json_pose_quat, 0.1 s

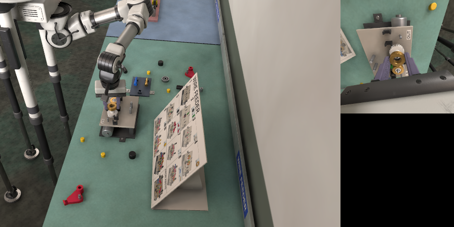R 500 -273 108, -2 10 -99, -98 -18 0, 36. Base. Camera 712 -1241 1016, 1 72 -69, 100 4 7
{"arm": {"position": [0.500, -0.273, 0.108], "rotation": [0.032, -0.766, 0.641, 0.042], "gripper": 0.036}, "base": [0.000, 0.000, 0.000]}

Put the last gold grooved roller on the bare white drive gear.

{"arm": {"position": [0.500, -0.273, 0.109], "rotation": [0.036, -0.766, 0.641, 0.044], "gripper": 0.030}}
